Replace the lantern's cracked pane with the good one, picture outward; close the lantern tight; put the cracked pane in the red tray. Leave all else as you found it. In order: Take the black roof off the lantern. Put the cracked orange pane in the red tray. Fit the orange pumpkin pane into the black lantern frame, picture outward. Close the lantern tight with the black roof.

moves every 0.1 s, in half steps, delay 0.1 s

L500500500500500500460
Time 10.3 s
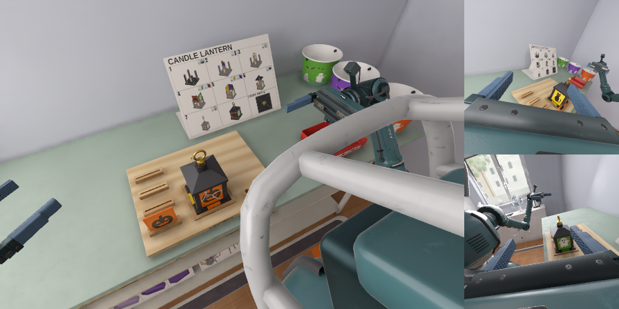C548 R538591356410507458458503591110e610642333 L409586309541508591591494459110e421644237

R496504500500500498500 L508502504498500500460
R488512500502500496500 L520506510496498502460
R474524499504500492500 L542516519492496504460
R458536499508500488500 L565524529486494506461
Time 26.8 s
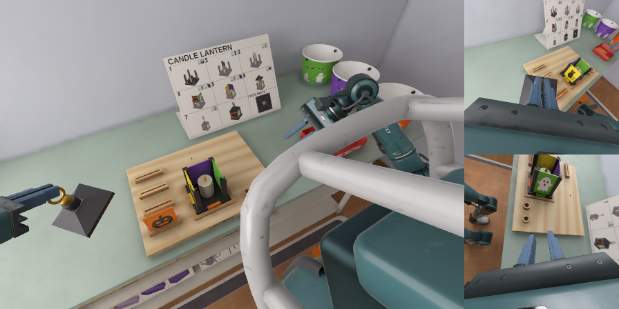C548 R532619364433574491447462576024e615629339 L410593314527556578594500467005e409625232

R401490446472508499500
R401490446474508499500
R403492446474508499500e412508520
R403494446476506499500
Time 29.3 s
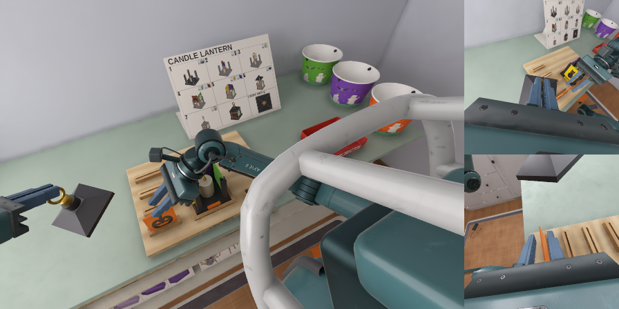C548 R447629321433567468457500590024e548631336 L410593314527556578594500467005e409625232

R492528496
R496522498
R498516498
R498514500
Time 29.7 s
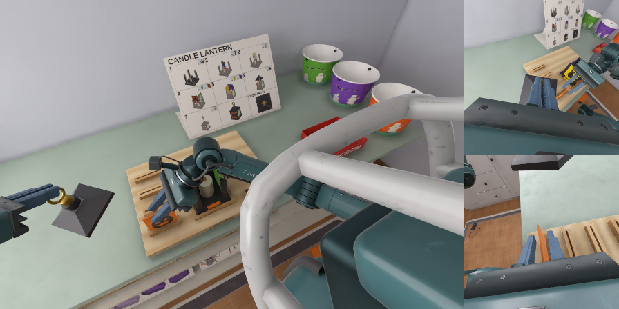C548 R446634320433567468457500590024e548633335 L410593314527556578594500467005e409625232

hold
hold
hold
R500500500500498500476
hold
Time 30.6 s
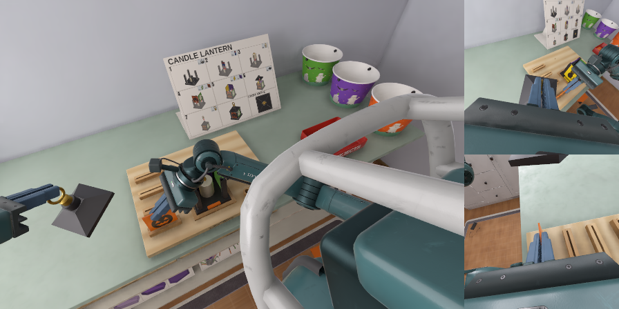C548 R445635320433567468457500590002e548634335 L410593314527556578594500467005e409625232

R500494500
R500482500
R500464500
R500446500
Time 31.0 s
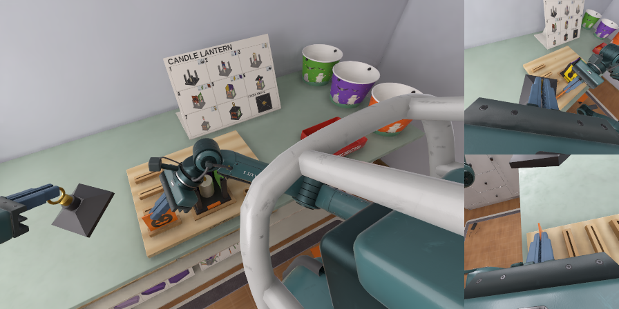C548 R445632320433567468457500590002e547632336 L410593314527556578594500467005e409625232

R502428500
R502410500e472450511
R510404504e478448512
R526412511e492452518
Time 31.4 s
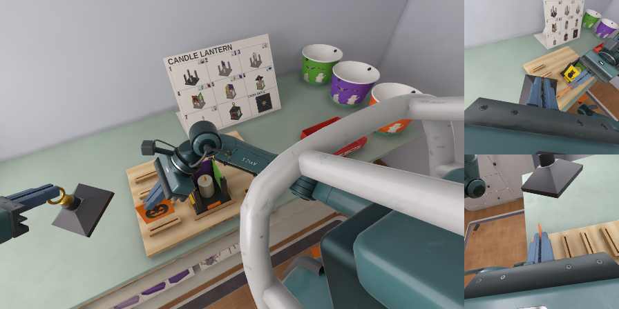C548 R446616320433567468457500590002e543622338 L410593314527556578594500467005e409625232

R551434525e517470524
R573462538e543494527
R587486546e561512529
R593500548e569520526
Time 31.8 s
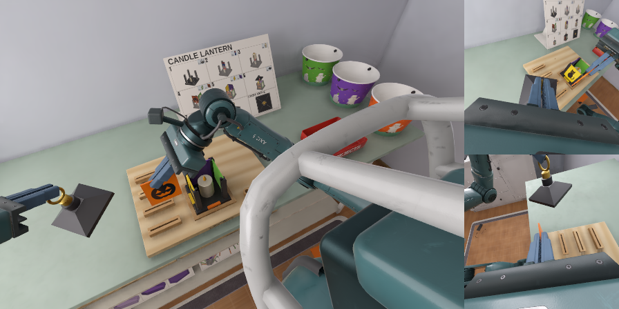C548 R458604327432566468457500590002e551619344 L410593314527556578594500467005e409625232

R587506544e566520521
R575508538e558518513
R555512529e544516507
R530520515e528516501
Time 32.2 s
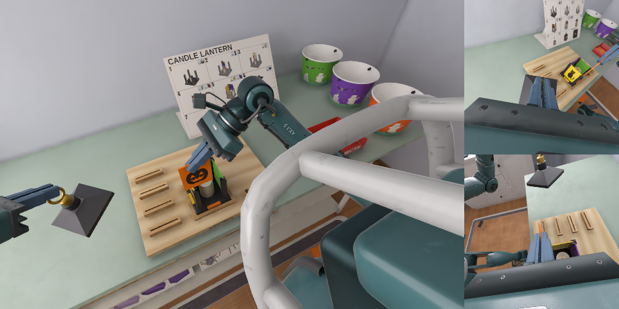C548 R475604335432566468457500590002e563624347 L410593314527556578594500467005e409625232

R512518506e514512500
Re506504500
hold
R500500500
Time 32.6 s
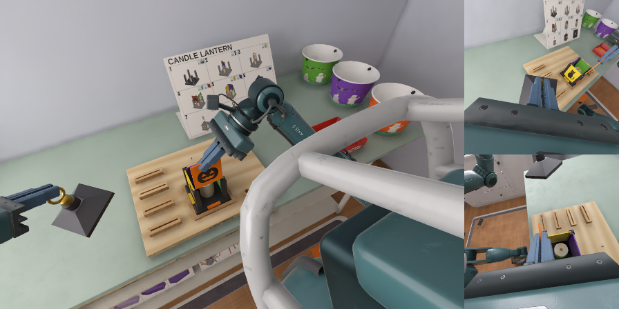C548 R478607337433566468457500590002e566625347 L410593314527556578594500467005e409625232

hold
R500504500
R500508500500500498500
R500512502
R500514502
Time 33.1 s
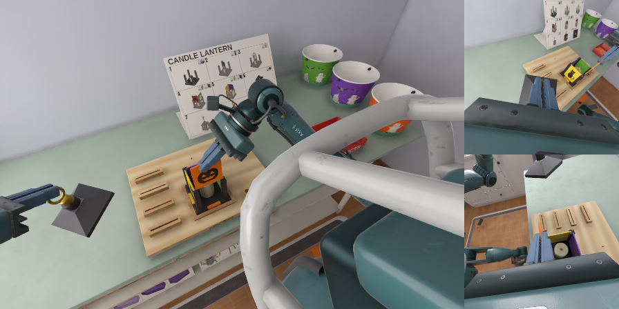C548 R478608337433567468457500590002e566626347 L410593314527556578594500467005e409625232

R500520500
R500524500
R500538500
R500554502
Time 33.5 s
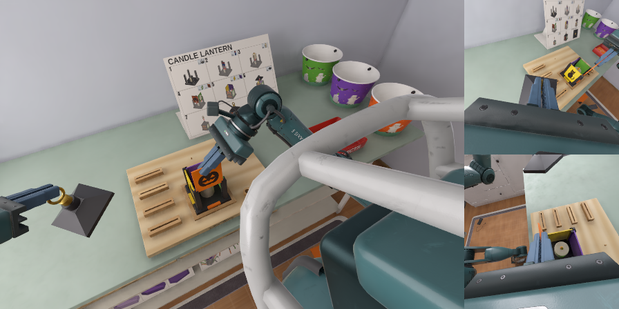C548 R478613337433567468457500590002e568629346 L410593314527556578594500467005e409625232

R500566502e520542480
R500568500e520542478
R500558500e518534482
R500540502
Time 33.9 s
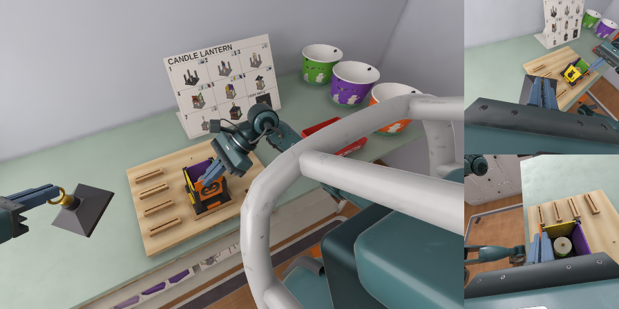C548 R478627337433567468457500590002e572637341 L410593314527556578594500467005e409625232

R502524502
R502516502
R500512502502500500517
hold
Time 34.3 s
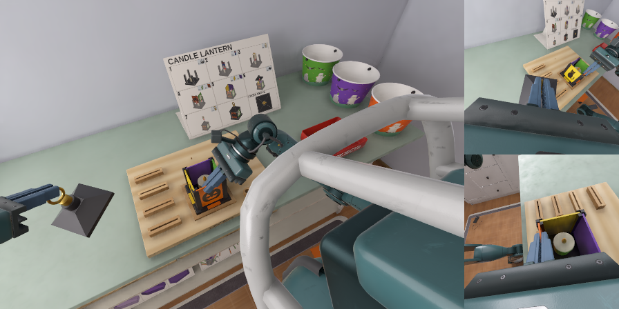C548 R478631337433567468457500590002e573639340 L410593314527556578594500467005e409625232

hold
hold
R500498498
hold
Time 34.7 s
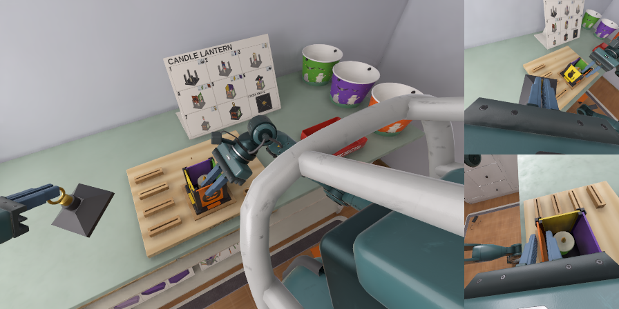C548 R478632337433567468457500590019e573639340 L410593314527556578594500467005e409625232

hold
hold
R506486502
R512472506 L502500500
R524458513 L512500506500504500500
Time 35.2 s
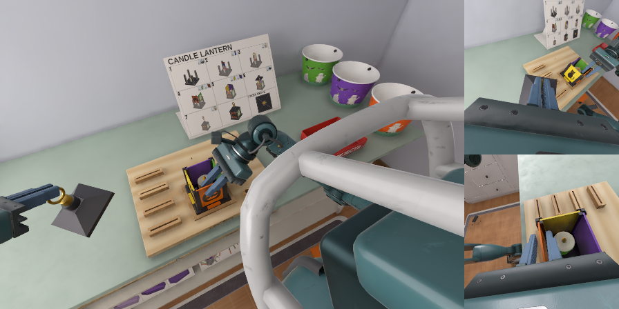C548 R479630337433567468457499590019e574638341 L410593314527556578594500467005e409625232

R537452523500500500540 L526500513500510502500
R557456541500500500540 L553500527498518504500
R575468556500500500540 L577502538496524506500
R581476562498500500540e552488511 L593502548496530506500e507496566
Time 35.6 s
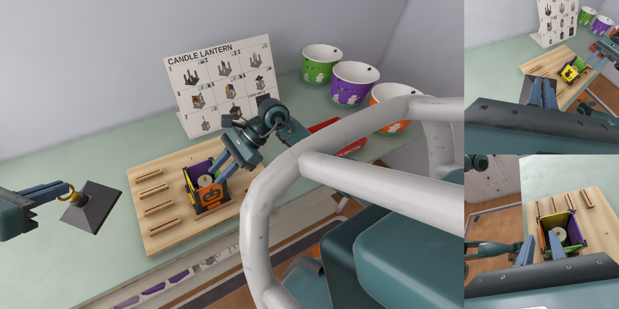C548 R488621344433567469457499590037e581633345 L418593318533558575591502458005e409624238

R575480556498500500540e546488507 L599502550498534506500e514496578
R557486541500500498540e534490505 L601502550498534506500e518492580
R537490527502500498540 L601502550496534508500e522488582
R516496514500500500540 L601502550496534508500
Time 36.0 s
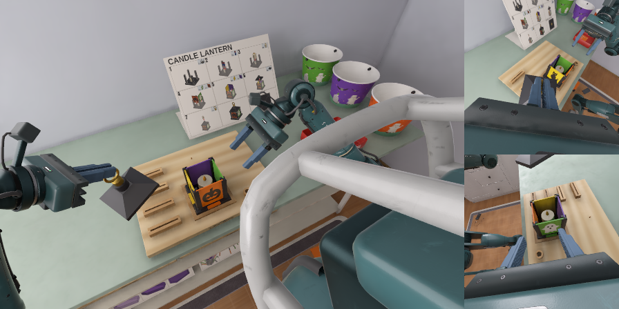C548 R503617354433567468457500590073e588631346 L440593329547562563578505438005e412622255

R504498506500500500532 L601502550498534508500
R500500500 L601500550498534508500e528474571
L597500548496532506500e527468565
L591504544496530506500e533472563
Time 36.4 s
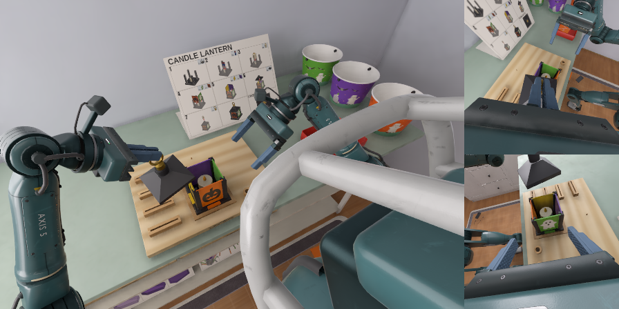C548 R504616355433567468457500590109e588631346 L461594339557566548559508420005e419616271

L581506540498528506500
L561514531500520504500
L538524519500512502500
L518528508500506500500
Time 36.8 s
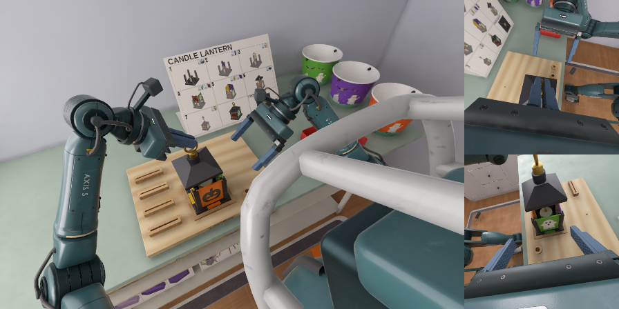C548 R504616355433567468457500590110e588631346 L477596347562570536543508410005e425614280

L506526504
L502516500
L500506500
hold
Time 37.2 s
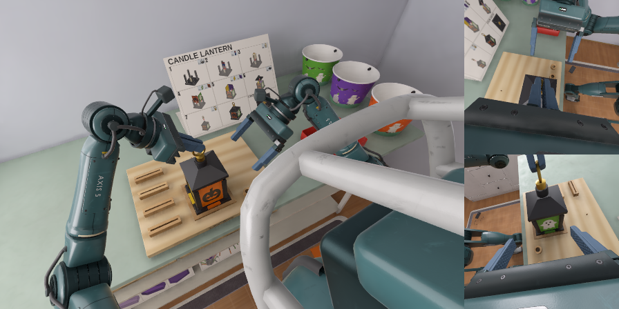C548 R504616355433567468457500590110e588631346 L479601347563570535542508410005e425617279

hold
L500504500498502502500
L498508500496502504500
L500512500
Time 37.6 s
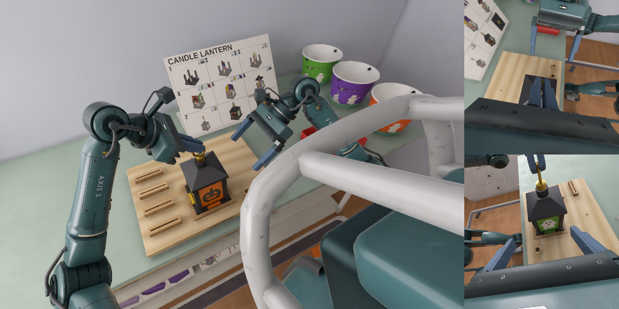C548 R504616355433567468457500590110e588631346 L478602347562571534541507409005e426616279

L500512500
L500514500
L500512500
L500514500
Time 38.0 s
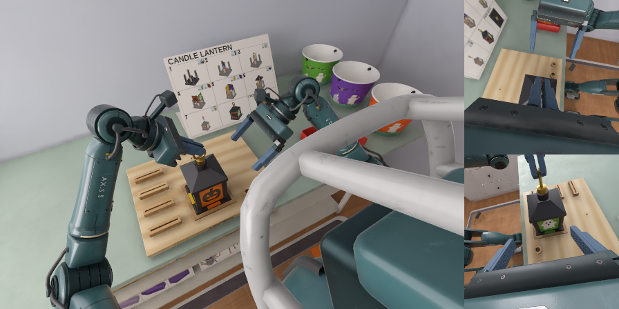C548 R504616355433567468457500590110e588631346 L479604347562571533541507409005e426618279

L500514502
L502514502
L502516502
L502512502
L500508502
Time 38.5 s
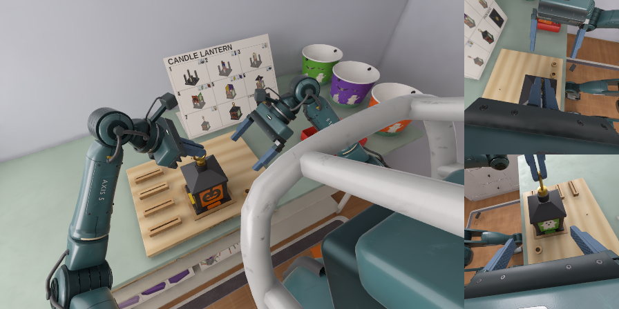C548 R504616355433567468457500590110e588631346 L479605347562571534541508409005e425618278

L500502502
L498498500
R500500500
hold
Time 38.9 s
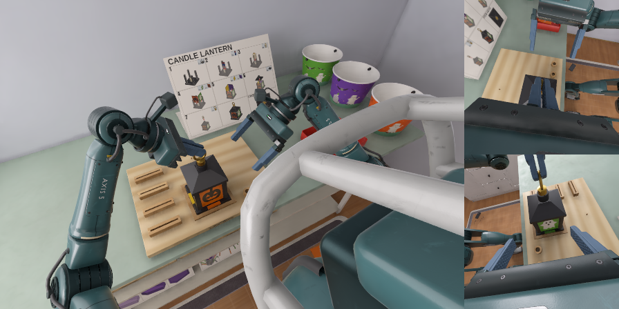C548 R504616355433567468457500590110e588631346 L478605348562571533541507409005e425618278

L500498500500500502500
hold
hold
L500498500
L500496500
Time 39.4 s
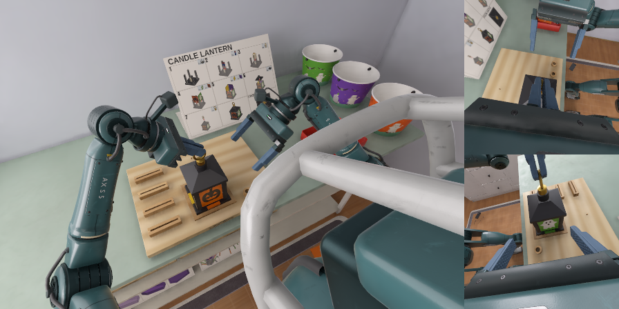C548 R504616355433567468457500590110e589631346 L478604348561572533541507409005e425618279

L500494500
L500494500
hold
hold
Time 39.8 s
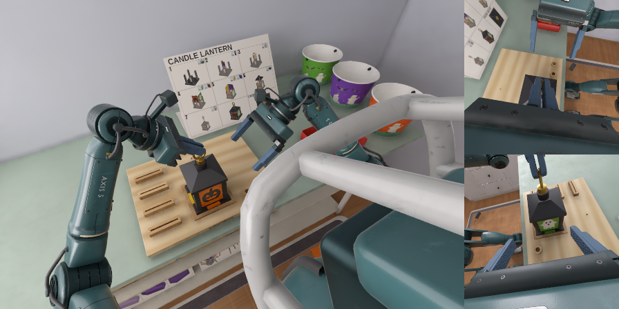C548 R504616355433567468457500590110e589631346 L478603348561572533541508409005e425617279

hold
L500494500
L498490500500500498500
L498486498
L500488498
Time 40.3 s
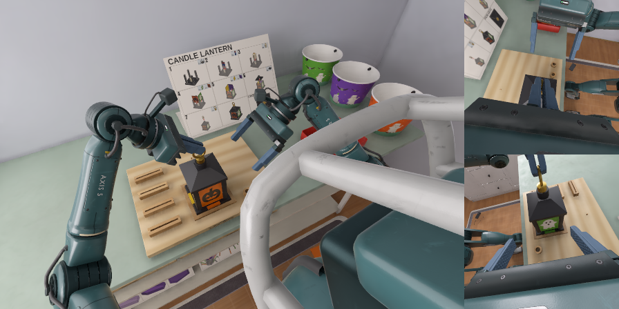C548 R504616355433567468457500590110e589631346 L478602348562571533541507409005e425616279

L500496500
L500506500
L500514500
L500516500
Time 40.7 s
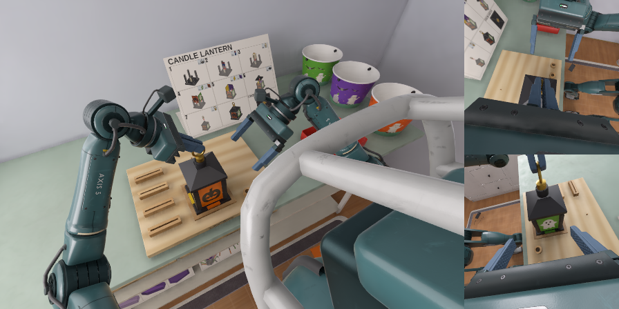C548 R504616355433567468457500590110e589631346 L478602347562571533541507409005e425616279

L500516500
L500514500
L502514502
L502514502
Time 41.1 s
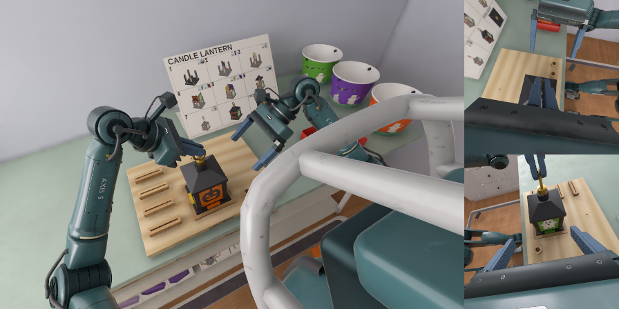C548 R504616355433567468457500590110e589631346 L478605347562571534541507409005e425618278

L504516502
L504520502
L504522504
L504524504
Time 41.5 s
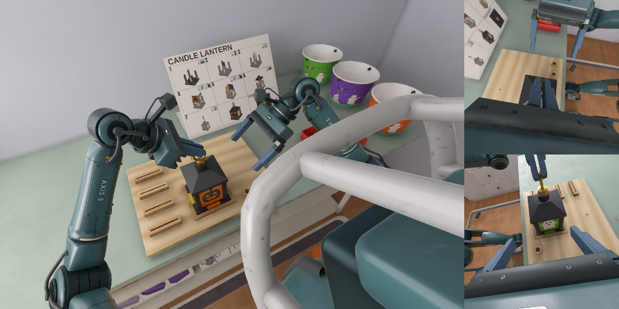C548 R504616355433567468457500590110e589631346 L478605347562570535541508409005e425618278

L504526504
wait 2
L504522504
L504520504496500502500
L506518504
L504516504
hold
L504514502
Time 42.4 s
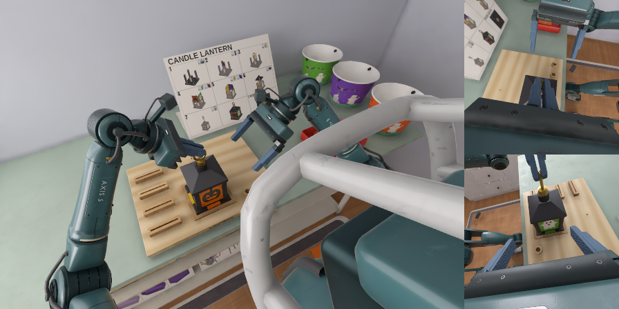C548 R504616355433567468457500590110e589631346 L479605348562570535541508409005e425619278

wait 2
L502508502
L500502500
L500500500
hold
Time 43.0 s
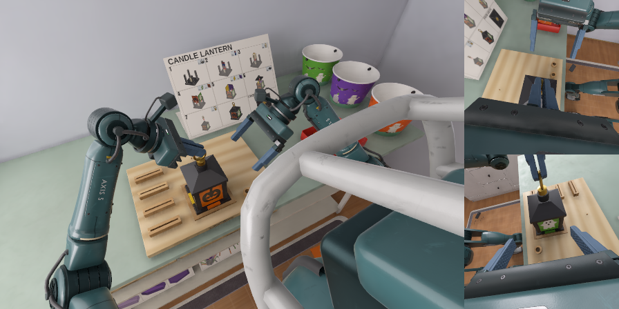C548 R504616355433567468457500590110e589631346 L479605348562571534541508409005e425618278

hold
L500496500
L500492500
L498492500
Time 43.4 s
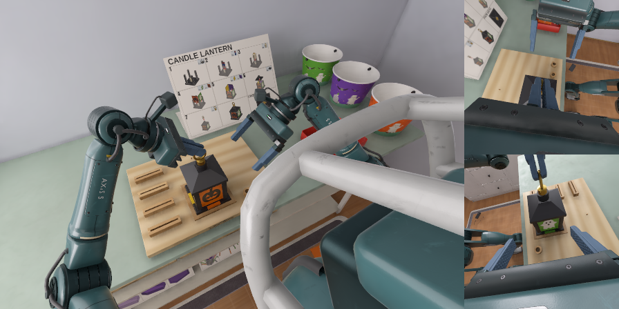C548 R504616355433567468457500590110e588631346 L479604348562571534541507409005e425617278

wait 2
L500500500
L500498500
L500490500
L500482500
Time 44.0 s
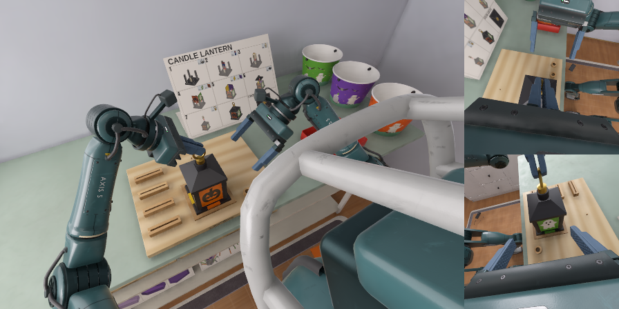C548 R504616355433567468457500590110e589631346 L478603348562571534541507409005e425616279

L502478500
L502482498e506494510
L500496498
L500512500
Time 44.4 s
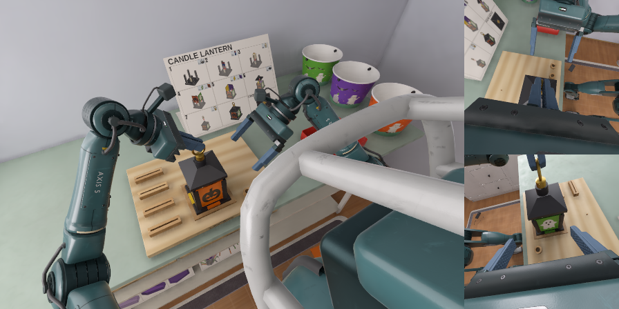C548 R504616355433567468457500590110e588631346 L479599347562571534541508409005e426615280

L500518502
L500518500
L500516500
L500514500
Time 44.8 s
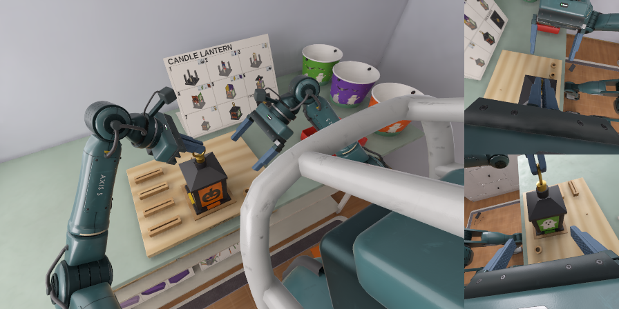C548 R504616355433567468457500590110e588631346 L479603347562571534541507409005e426617279

L500510500
L500508500500500500540
L500504500500500500540
L500502500500500500540
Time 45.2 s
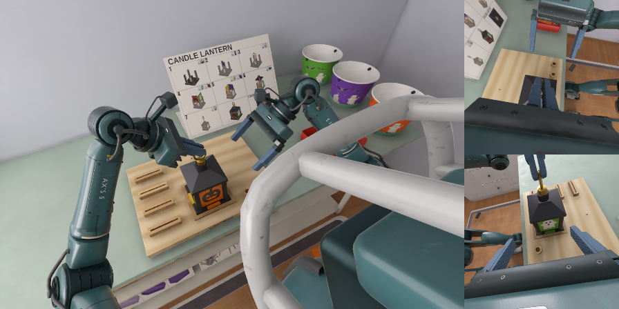C548 R504616355433567468457500590110e588631346 L479605348562571534541507409009e426618278

L500500500500500500535
hold
hold
hold
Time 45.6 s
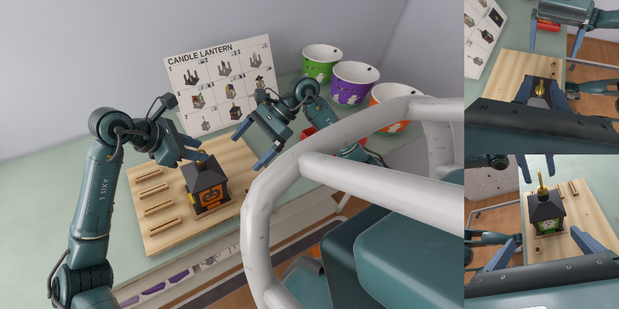C548 R504616355433567468457500590110e588631346 L479605347562571534541507409045e426618278

hold
L500502500
L500508500500498494500
L500518500502498488500
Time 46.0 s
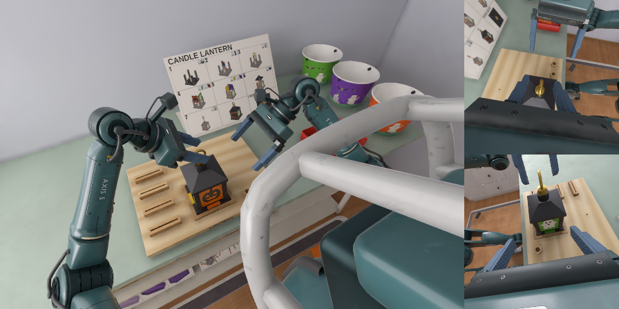C548 R504616355433567468457500590110e588631346 L479605348563570534542507409049e426619278

L500530500502498480500
L500538500503498476500
L500538500504500478500
L500532500502500482500
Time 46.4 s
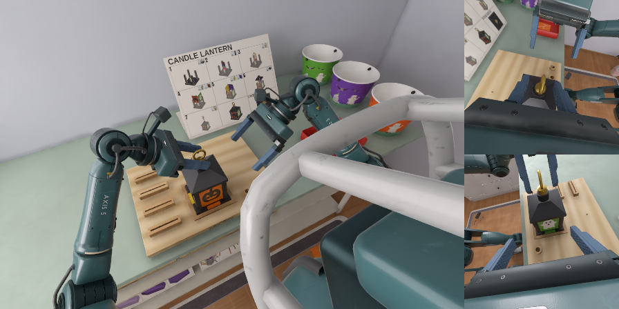C548 R504616355433567468457500590110e588631346 L479612348572559536543502410049e426629272

L500526500
L500520500
L500512500
hold
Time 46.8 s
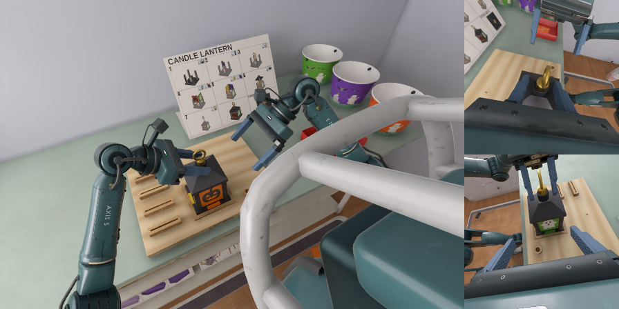C548 R504616355433567468457500590110e588631346 L479617348575556536543500410049e427633270

hold
L500500500500500500460
L500500500500500500460
L500500500500500500460
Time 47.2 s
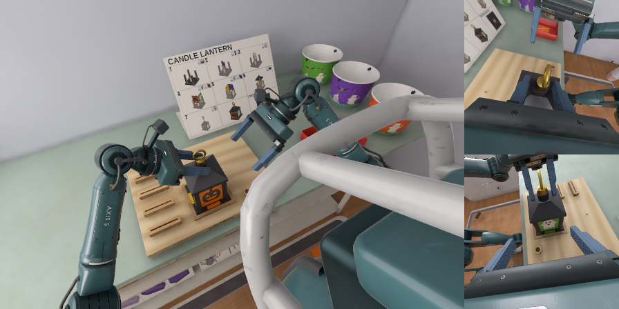C548 R504616355433567468457500590110e588631346 L479617348575556536543500410036e427633269

L500500500500500500464
hold
hold
hold
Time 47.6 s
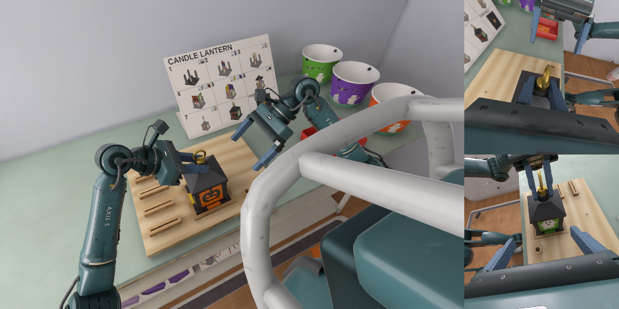C548 R504616355433567468457500590110e588631346 L479617347575556536543500410028e427633269

hold
L500502500
L500506502
L500510502
L500514502
L500518502
L502522502
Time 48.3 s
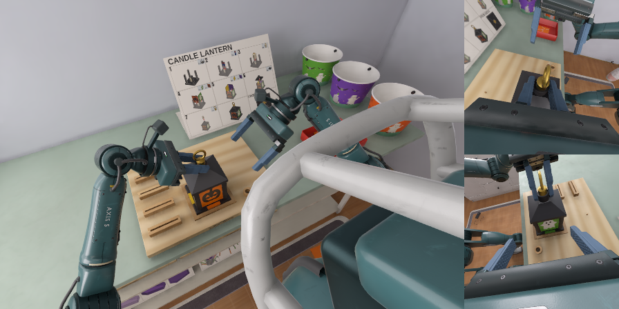C548 R504616355433567468457500590110e588631346 L479617347575555536543500410028e427633269

L502526502
L502528502
hold
hold
